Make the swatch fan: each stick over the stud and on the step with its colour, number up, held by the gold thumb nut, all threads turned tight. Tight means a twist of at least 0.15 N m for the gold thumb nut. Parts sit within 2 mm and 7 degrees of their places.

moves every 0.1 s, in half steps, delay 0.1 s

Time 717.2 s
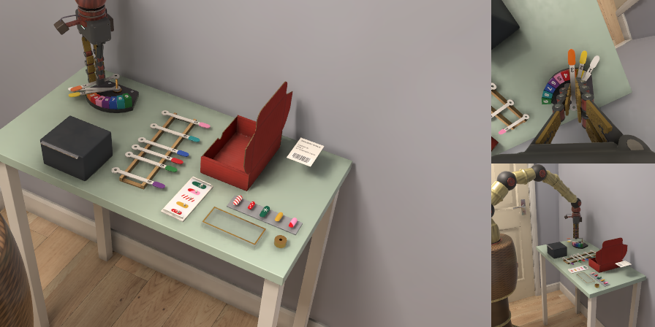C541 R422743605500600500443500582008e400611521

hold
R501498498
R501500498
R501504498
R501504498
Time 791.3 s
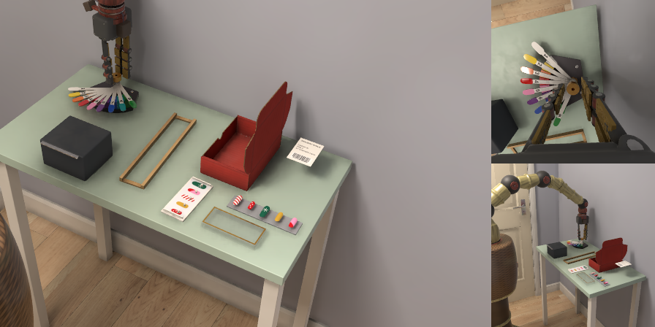C541 R433745612500600500550500587036e406621525

R501494496500380500500
R499494497501380498500
R499496497501382498500
R499496497500382500500
R499496497498380499500
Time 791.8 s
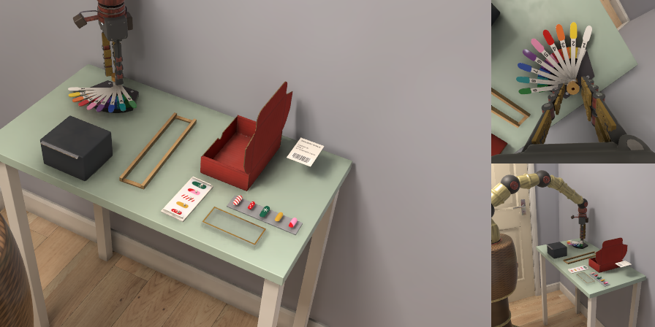C541 R433744612500600500450500587036e405621525

R501496498500380500500
R501496496500380500500
R501496496500382500500
R501496496501382498500
R499496497501380498500
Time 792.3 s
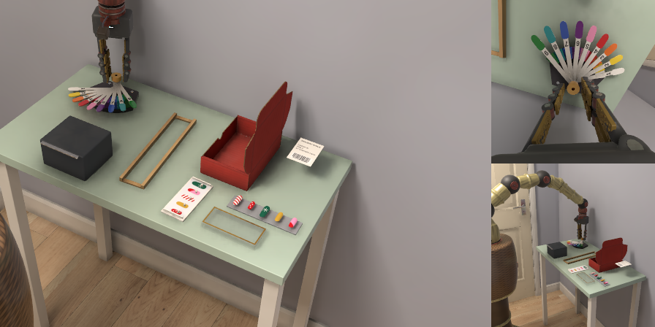C541 R433744612500600500400500500036e406621525

R499496497500380500500
R501496498498380499500
R501496498499382497500
R499496497501382498500
R498494496500384500464
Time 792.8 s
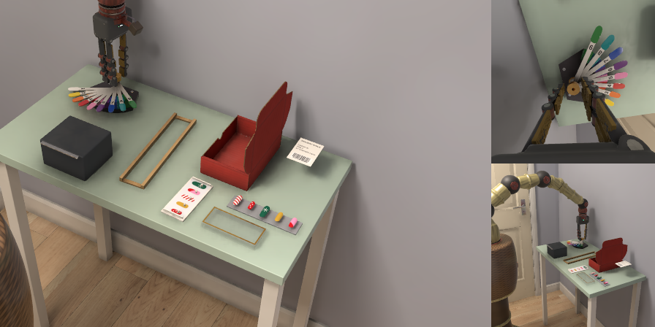C541 R433745613500600500450500413036e406621525

R501496496500404500500
R502496497500430500500
R501496496500462500500
R499496497500492500500
R499496497500544500500
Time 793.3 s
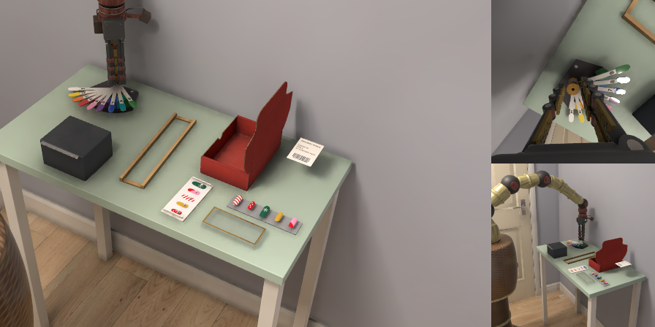C541 R433745612500600500521500402031e406621525

R499496497500590500500
R499496497502614501500
R499496497502618501500
R499496497502620501500
R499496497502620501500
